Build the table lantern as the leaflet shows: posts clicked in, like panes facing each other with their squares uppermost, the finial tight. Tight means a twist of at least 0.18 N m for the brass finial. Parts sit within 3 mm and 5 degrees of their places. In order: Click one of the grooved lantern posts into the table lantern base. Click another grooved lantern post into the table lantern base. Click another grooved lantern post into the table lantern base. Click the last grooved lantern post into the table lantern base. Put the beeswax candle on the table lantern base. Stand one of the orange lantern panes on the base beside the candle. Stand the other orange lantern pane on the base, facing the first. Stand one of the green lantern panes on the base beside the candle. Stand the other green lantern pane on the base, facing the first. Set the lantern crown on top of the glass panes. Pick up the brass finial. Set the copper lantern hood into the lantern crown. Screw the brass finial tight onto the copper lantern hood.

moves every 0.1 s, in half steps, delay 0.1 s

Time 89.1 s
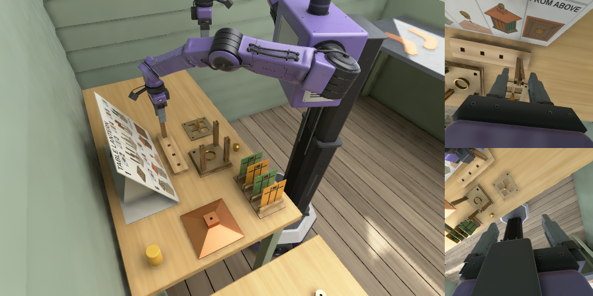C546 R487606494500600500491500600094e528540566 L441669456500600500455500590043e506577418

L500500500500500500460
L500500500500500500460
L500498500500500500475
hold
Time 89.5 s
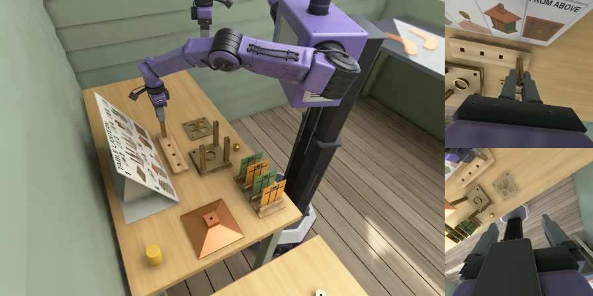C546 R487606494500600500491500600094e528540566 L441669457500600500455500590018e506578418

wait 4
L502472499
L505446497
L526428481
L553434464
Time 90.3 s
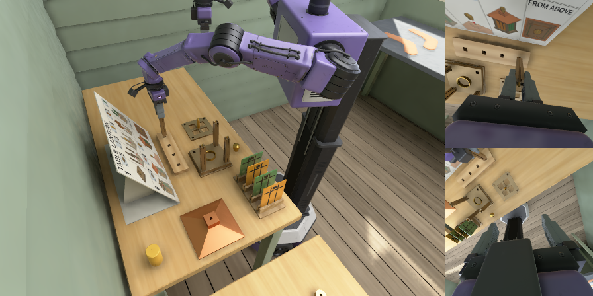C546 R486606494500600500491500600094e528540566 L441664456500600500455500590018e506574417

L578452446500502500500
L591468437
L597488431
L597500431
